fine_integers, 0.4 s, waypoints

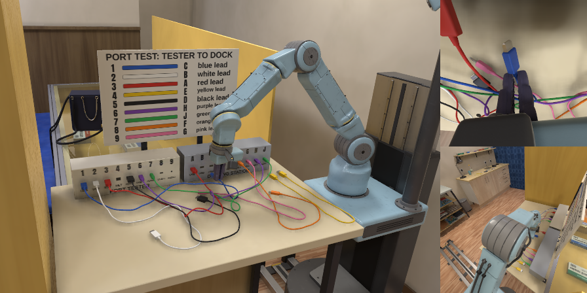R 594 -22 51, 6 -5 -100, -98 -19 -5, 6. Base. Camera 1057 973 599, -39 -84 -38, -91 41 5
59387,-2157,5144,-24150,20015,-1280,563,0,0,0

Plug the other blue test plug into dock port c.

58766,-2748,6088,-25321,21840,2112,0,0,-6,-3
